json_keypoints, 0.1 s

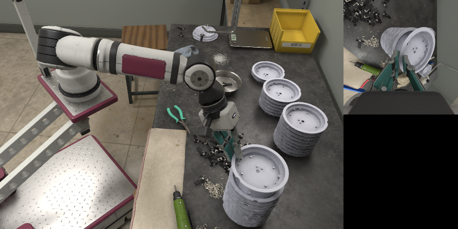R 452 -708 231, 14 -48 -86, 26 -82 50, 9. Camera 27 -955 855, 45 53 -72, 77 -64 0
{"arm": {"points": [434.8, -650.3, 334.8, 448.0, -696.5, 223.9, 455.5, -720.0, 238.2]}}

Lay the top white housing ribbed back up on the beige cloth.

{"arm": {"points": [437.4, -641.5, 336.8, 449.2, -693.6, 228.8, 455.9, -709.4, 239.1]}}
